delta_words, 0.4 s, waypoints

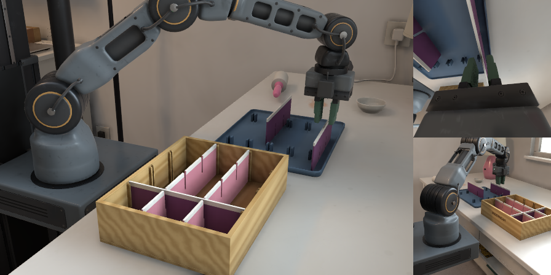R 267 342 937, 0 100 0, 91 0 -42, 20. Base. Camera 440, 0 39 92, 100 0 0

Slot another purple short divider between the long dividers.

R down 30 tipaway 0 B500500500
